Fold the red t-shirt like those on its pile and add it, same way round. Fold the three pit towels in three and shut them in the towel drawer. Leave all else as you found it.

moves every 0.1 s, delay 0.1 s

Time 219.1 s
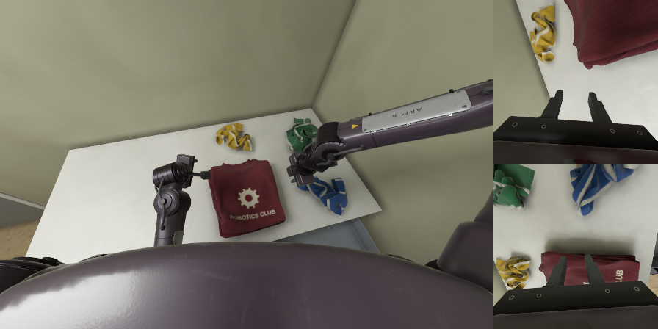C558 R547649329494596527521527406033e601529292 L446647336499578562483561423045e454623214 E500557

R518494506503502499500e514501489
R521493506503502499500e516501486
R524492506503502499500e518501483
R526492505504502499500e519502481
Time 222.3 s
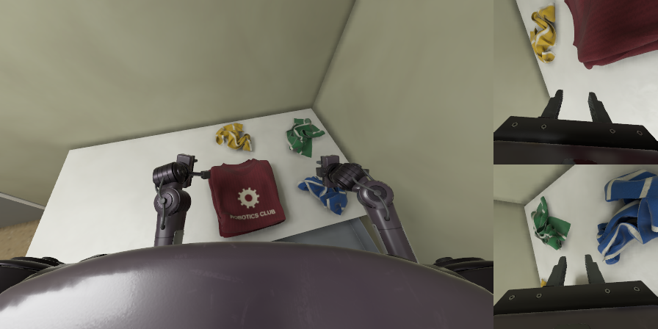C558 R576651342508578562513560421033e588618221 L445647337499578562483561423045e454623215 E500557

R490506504491503496500e464517517
R486506501490501498500e466513518
R481506499489499499500e468511518
R477504497488497501500e470508518
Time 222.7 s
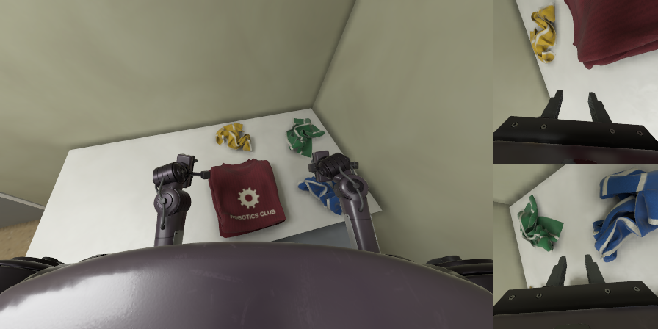C558 R570654343511587549514547413033e572624228 L445647337499578562483561423045e454623215 E500557

R474503496488496503500e472505518
R474502496490495503500e475503516
R473500495491495504500e477502514
R475498495492495505500e479501513
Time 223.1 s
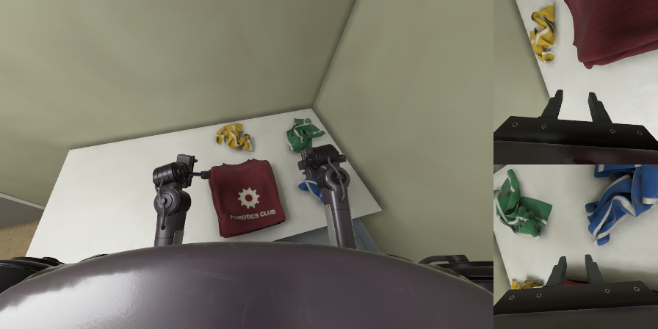C558 R559656341504594534519533407033e560626235 L446647337499578562483561423045e454623215 E500557

R476497496493494505500
R479498496494495504500
R484497497495496503500
R488498497497497502500
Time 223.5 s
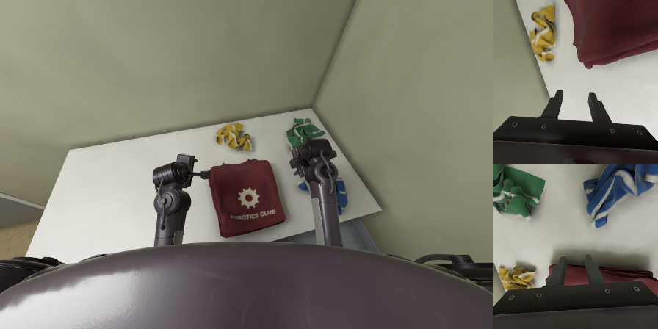C558 R551655340496597526523526406033e554626238 L446647337499578562483561423045e454623215 E500557

R493498498499498501500
R497499498499499501500
R499499499
hold
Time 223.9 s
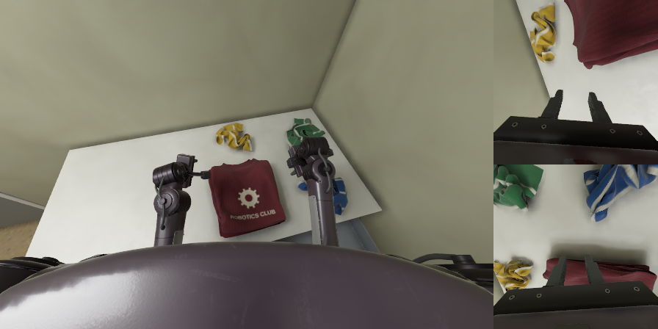C558 R548654339494597523525524406033e551626240 L446647337499578562483561423045e454623215 E500557

hold
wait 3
R501500498
hold
hold
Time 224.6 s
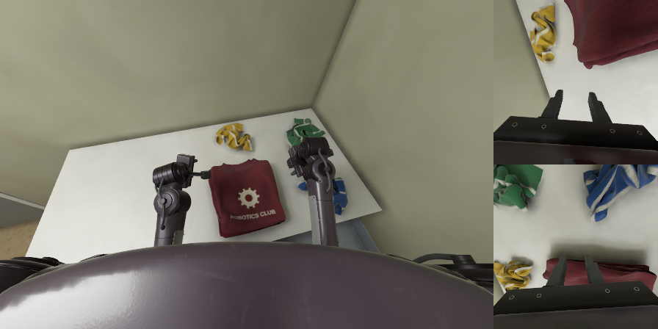C558 R548655339494597523525524406033e551626239 L446647337499578562483561423045e454623215 E500557

R502500500
R515505502498500499500
R528511505496500499500
R534515506495500499500
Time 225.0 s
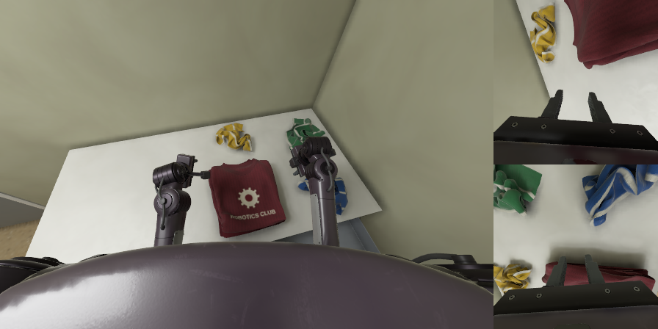C558 R555657341495598520526521406033e551626242 L446647337499578562483561423045e454623215 E500557

R535515506495500499500
R535514505495500498500
R534514505495500498500
R534514505495500498500
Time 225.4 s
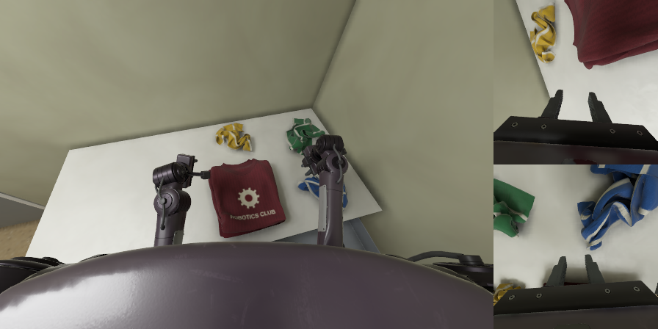C558 R570664344497599512526512404033e554625249 L446647337499578562483561423045e454623215 E500557

R534514505495500498500
R532517505495500499500
R529520504496500499500
R526524503496500498500
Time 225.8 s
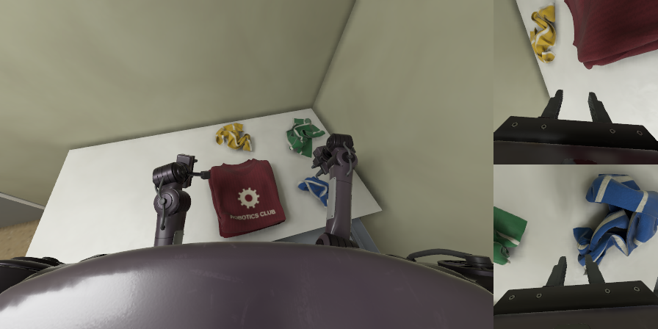C558 R582671346498600505526505404033e559623255 L445647337499578562483561423045e454623215 E500557

R522525502496500498500
R513516501
hold
hold
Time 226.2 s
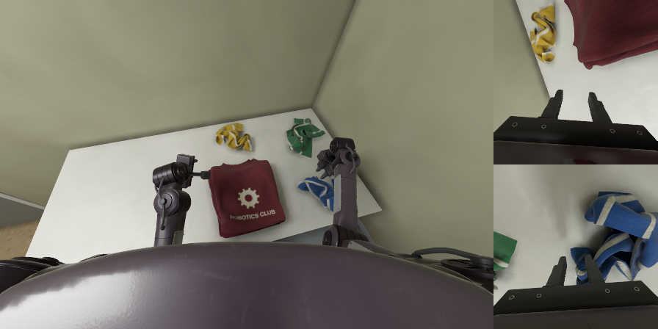C558 R590680347500600500527500404033e565621260 L445647336499578562483561423045e453623214 E500557

hold
hold
hold
R499499500
R498499500
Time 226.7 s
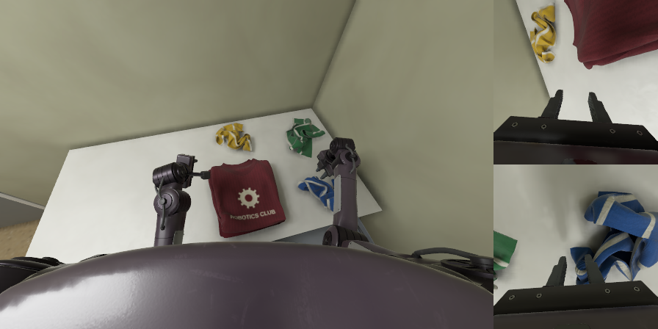C558 R590680347500600500527500404033e565621260 L445647337499578562483561423045e454623215 E500557

hold
hold
hold
R500504498
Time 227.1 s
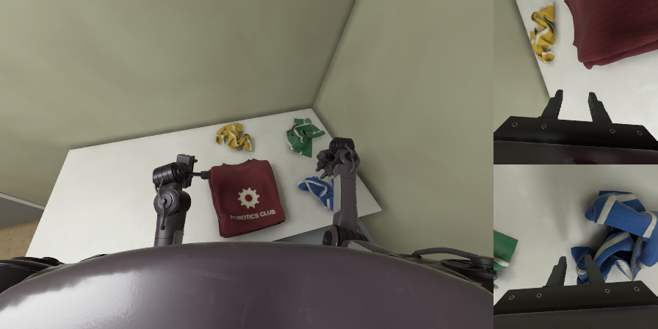C558 R590680347500600501527501404033e565621260 L445647337499578562483561423045e454623215 E500557

R500509497
R500510496
R500510497499500500500
R499510497
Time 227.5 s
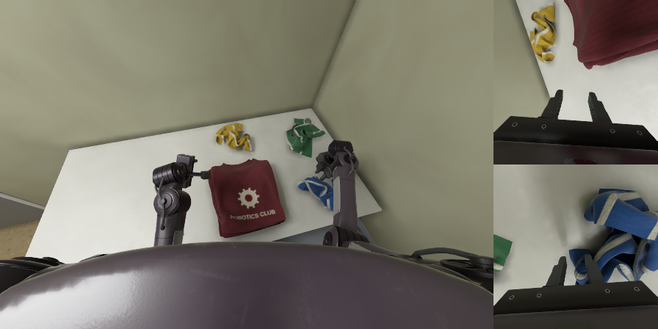C558 R590684346500600500527500404033e565622259 L445647337499578562483561423045e454623215 E500557

R499510498
R500511498
R500509499
R499505499
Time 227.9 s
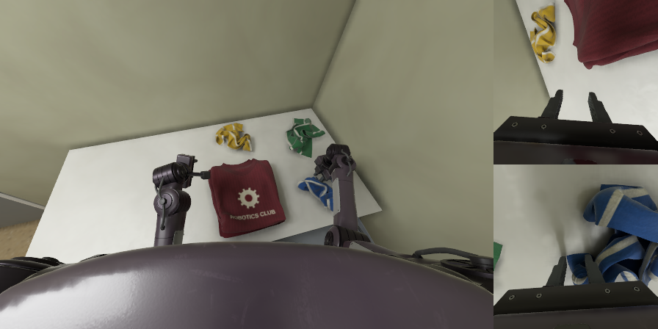C558 R590689346500600499527499404033e566621260 L445647337499578562483561423045e454623215 E500557

hold
hold
R500499499
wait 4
R499501499
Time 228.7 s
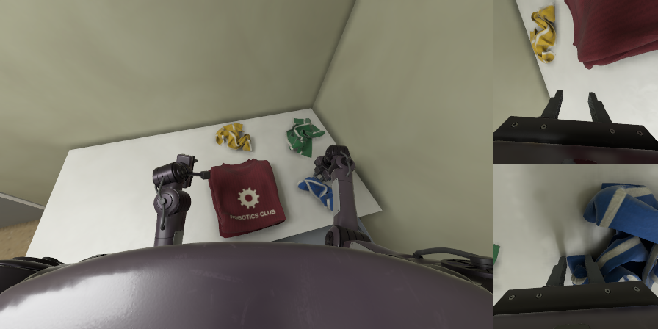C558 R590690346500600499527499404033e566621260 L445647337499578562483561423045e454623215 E500557

hold
R500500499
R500500499
R499501499
R499501499500500500492
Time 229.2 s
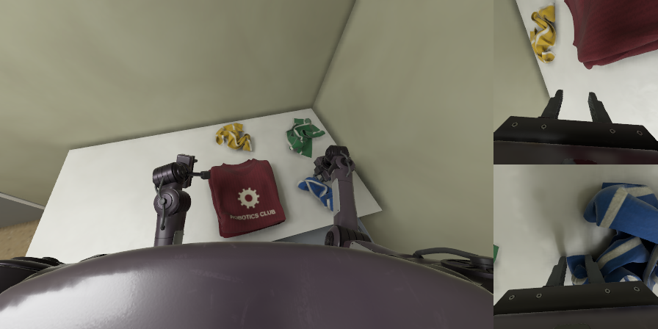C558 R590691346500600499526499404033e566621260 L445647337499578562483561423045e454623215 E500557

hold
R500501499500500500491
hold
hold
hold
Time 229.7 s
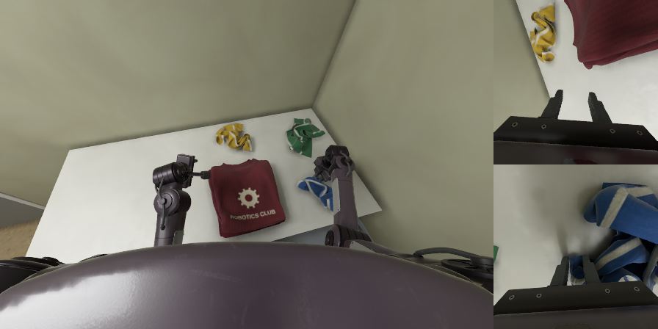C558 R590691346500600499526499404024e566621260 L446647337499578562483561423045e454623215 E500557

R499501499501500500494
hold
hold
R499502498
R499502498500500500493
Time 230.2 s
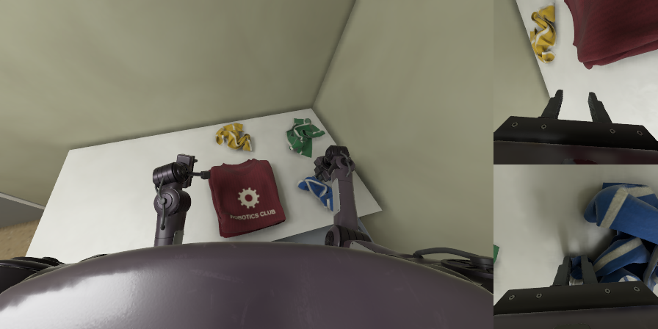C558 R590691346500600500526500404018e566621260 L446647337499578562483561423045e454623215 E500557

hold
R499502499
hold
R499502499500500500495
hold
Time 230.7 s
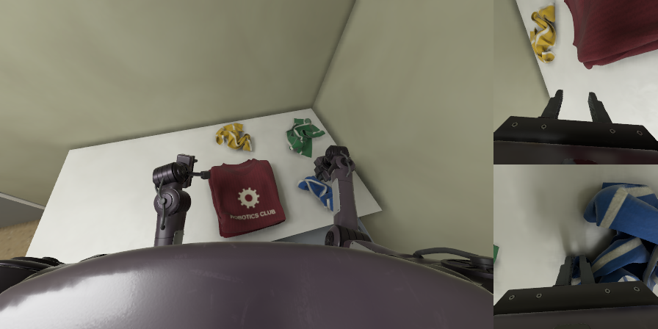C558 R590691346500600500526500404008e566621260 L446647337499578562483561423045e454623215 E500557

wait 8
R499503498
hold
hold
R499502498
hold
hold
hold
R499503498
hold
hold
R499502498
hold
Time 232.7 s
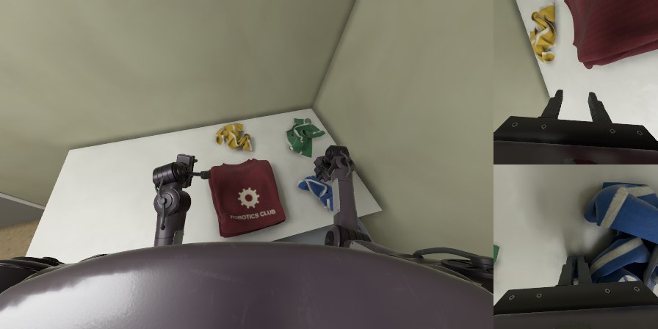C558 R590690346500600500526500404007e566621260 L446647337499578562483561423045e454623215 E500557

hold
hold
R499503498
hold
hold
R499502498
hold
hold
R499503498
hold
R499502498
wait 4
R499503498
hold
hold
R499502498
hold
hold
hold
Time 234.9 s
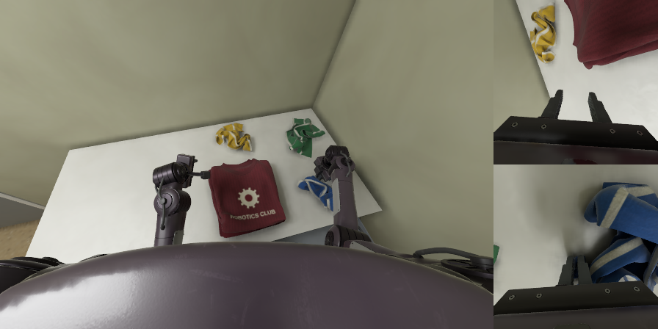C558 R590691346500600500526500404007e566621260 L446647337499578562483561423045e454623215 E500557

hold
hold
R499503498
hold
hold
R499502498
hold
hold
hold
hold
R499503498
hold
R499502498
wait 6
R499500498 L500497499
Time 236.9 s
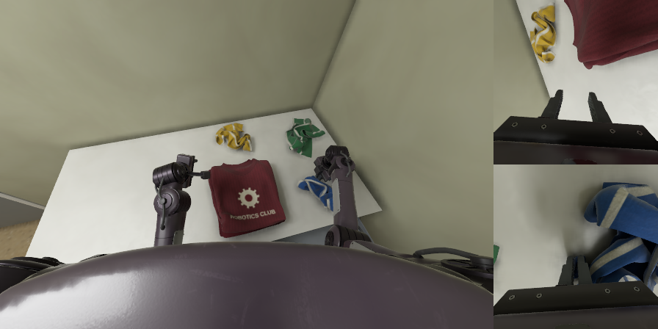C558 R590690346500600500526500404007e566621260 L446647337499578562483561423045e454623215 E500557

R499494498e501491501 L500491499e501492502
R500485498e501482501 L499484499e502483502
R500477499500500499495e501478501 L499477499e500479502
R499473499e500479501 L499474498e496480503
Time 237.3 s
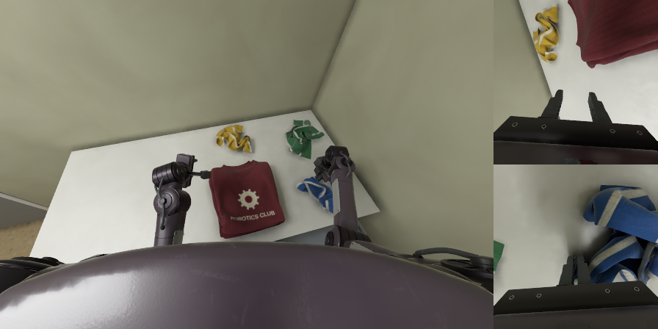C558 R590691346500600500526500404005e566622260 L445646336499578562483561423045e454624214 E500557

R499475499e500479502 L499476499e497481503
R499479499e501479502 L499480499e500481503
R500480499e501479502 L500480499e501481502
R500481499e501479502 L500481499e501480502
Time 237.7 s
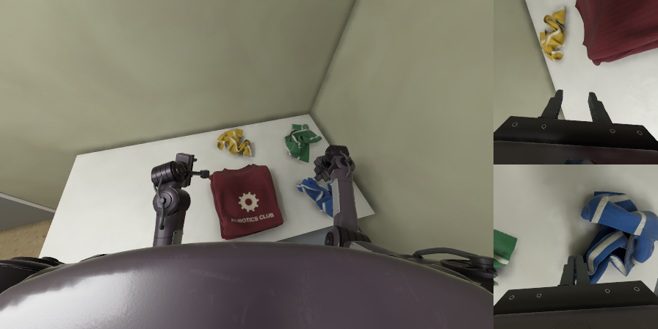C558 R590690346500600499526499404003e566623260 L445645337499579562483561423045e453624215 E500557

R500486499e501479503 L499486499e504480500
R499493499e501488503 Le504489501
Re501497502
hold
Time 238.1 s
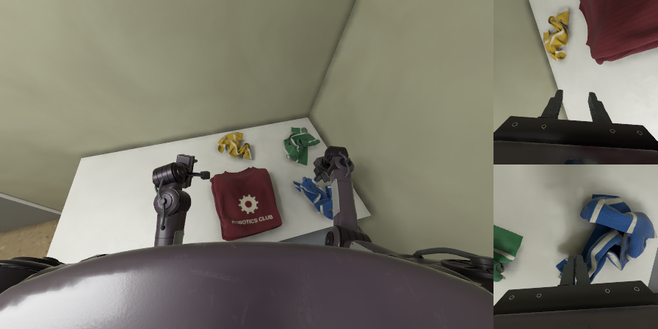C558 R590691346500600499526499404003e566621260 L445647337499579562483561422045e454623215 E500557

hold
R500499499
hold
Re504498502
Re508497503
